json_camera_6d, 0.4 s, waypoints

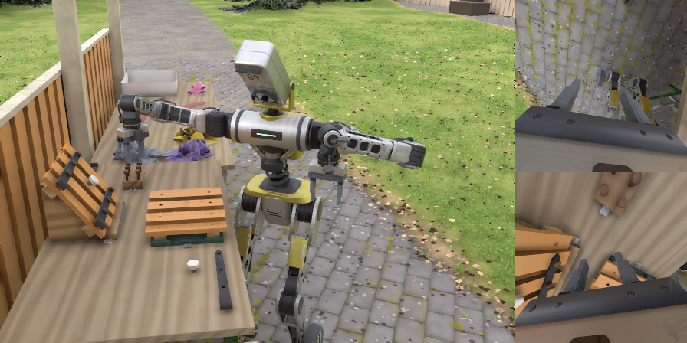R -459 -53 1880, 0 93 36, 63 -28 72, 48. L 217 87 1598, -1 93 37, -94 -13 31, 72. Base. Camera 818, 1 -93 -37
{"right": {"position": [-0.459, -0.053, 1.880], "rotation": [-0.774, -0.229, 0.591, 0.633, -0.284, 0.720], "gripper": 0.048}, "left": {"position": [0.217, 0.087, 1.598], "rotation": [-0.335, 0.344, -0.877, -0.942, -0.134, 0.307], "gripper": 0.072}, "base": [0.000, 0.000, 0.000]}

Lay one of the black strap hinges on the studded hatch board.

{"right": {"position": [-0.583, -0.044, 1.988], "rotation": [-0.495, -0.322, 0.807, 0.869, -0.173, 0.464], "gripper": 0.048}, "left": {"position": [0.217, 0.087, 1.598], "rotation": [-0.336, 0.343, -0.877, -0.942, -0.134, 0.308], "gripper": 0.072}, "base": [0.000, 0.000, 0.000]}
